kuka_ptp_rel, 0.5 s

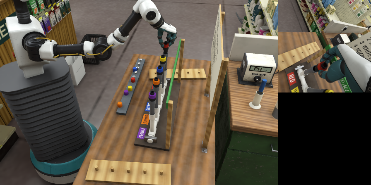R joints 89 27 56 19 -105 -15, 624 -472 296, 0 0 -100, 100 -1 0, 20, tips 14 27 124, 24 62 126, 6 63 125, -10 43 56, -22 41 51. Torso joints 267. Base. Camera 31 -1376 906, 33 68 -65, 89 -46 -3

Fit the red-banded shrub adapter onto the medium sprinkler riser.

PTP_REL {A1 -2.06, A2 1.18, A3 1.59, A4 3.30, A5 0.24, A6 1.73}
GRIP(5.5)
